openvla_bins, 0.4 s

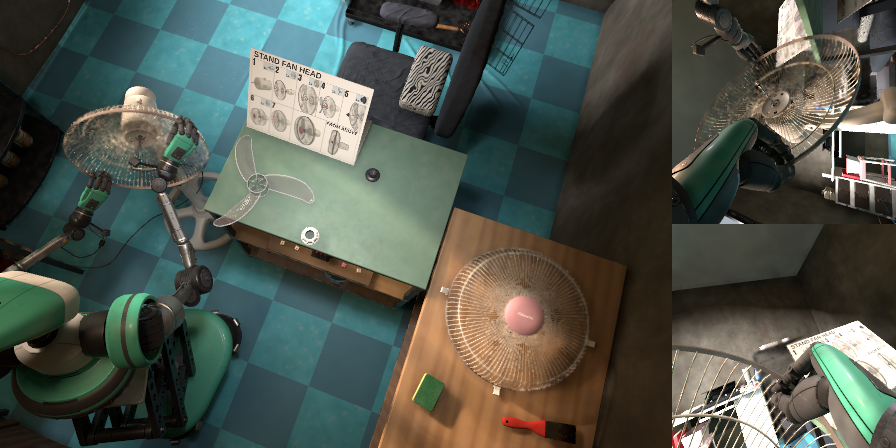R -496 -335 1437, -7 -89 45, 80 -32 -51, 0, tips 16 33 124, 19 47 125, 5 48 123, -12 49 121, -28 51 109. L -849 -173 1642, -6 -87 49, -80 34 50, 0, tips 17 -41 124, 22 -53 125, 5 -58 124, -12 -56 120, -27 -56 108. Base. Camera 2259, 0 -28 -96

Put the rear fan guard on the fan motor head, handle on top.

128 129 127 128 128 128 0 128 128 128 128 128 128 128 128 128 128 128 128 128 128 128 128 129 127 128 128 128 0 128 128 128 128 127 129 128 128 128 128 128 128 128 128 128 128 128 128
